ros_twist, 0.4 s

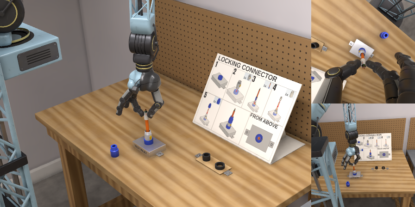R 449 -172 161, -2 5 -100, -44 90 6, 11, tips 0 -17 176, 30 97 175, 0 17 178, -30 96 175. Camera -577 -1513 1071, 55 69 -46, 75 -65 -8

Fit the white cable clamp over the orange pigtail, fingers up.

twist: {linear: {x: 0.000, y: -0.001, z: -0.106}, angular: {x: 0.00, y: 0.00, z: 0.00}}
gripper: {position: 0.000}
thumb: {thumb_x: 0.000, thumb_y: 0.003, thumb_z: -0.001}
index: {index_x: 0.000, index_y: 0.000, index_z: 0.003}
middle: {middle_x: 0.000, middle_y: -0.006, middle_z: -0.003}
ring: {ring_x: 0.000, ring_y: -0.003, ring_z: 0.000}
